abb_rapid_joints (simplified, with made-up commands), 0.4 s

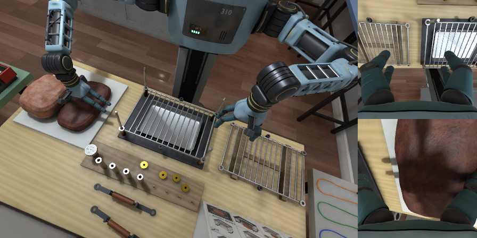R joints 99 97 -123 106 94 -62 108, 351 -443 53, 5 21 -98, -21 -96 -21, 112, tips 19 -94 113, 19 94 113, -19 94 113, -19 -94 113. L joints 95 41 -85 105 -84 96 -37, 450 129 254, 1 -1 -100, -20 -98 1, 105, tips 18 61 131, 19 -61 131, -19 -61 131, -19 61 131. Torso joints 702. Base. Camera 741 -85 744, -50 5 -87, -13 98 13
T_ROB_R: MoveAbsJ [98.6,97.0,-123.3,105.8,94.2,-62.1,107.7], v10, fine, tool0;
T_ROB_R: g_MoveTo 111.7;
T_ROB_R: Set_thumb [18.6,-94.3,112.8];
T_ROB_R: Set_index [18.6,94.2,112.8];
T_ROB_R: Set_middle [-18.6,94.4,112.7];
T_ROB_R: Set_ring [-18.6,-94.3,113.2];
T_ROB_L: MoveAbsJ [95.0,41.0,-84.7,105.0,-84.1,96.4,-37.1], v10, fine, tool0;
T_ROB_L: g_MoveTo 105.1;
T_ROB_L: Set_thumb [18.5,60.6,131.2];
T_ROB_L: Set_index [18.6,-60.8,130.8];
T_ROB_L: Set_middle [-18.6,-60.7,131.0];
T_ROB_L: Set_ring [-18.6,60.8,131.0];
Set_torso [702.3];
Set_base [0.0,0.0,0.0];

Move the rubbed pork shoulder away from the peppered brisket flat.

T_ROB_R: MoveAbsJ [97.0,95.1,-124.4,105.8,90.4,-60.7,110.7], v20, fine, tool0;
T_ROB_R: Set_thumb [18.6,-94.2,113.2];
T_ROB_R: Set_index [18.6,84.4,119.1];
T_ROB_R: Set_middle [-18.6,89.7,116.3];
T_ROB_R: Set_ring [-18.6,-93.9,113.5];
T_ROB_L: MoveAbsJ [95.0,40.8,-84.8,104.6,-84.2,96.4,-37.3], v10, fine, tool0;
T_ROB_L: g_MoveTo 105.0;
T_ROB_L: Set_index [18.6,-60.9,130.6];
T_ROB_L: Set_middle [-18.6,-60.0,131.1];
T_ROB_L: Set_ring [-18.6,59.9,131.2];
Set_base [-0.1,-0.2,0.0];
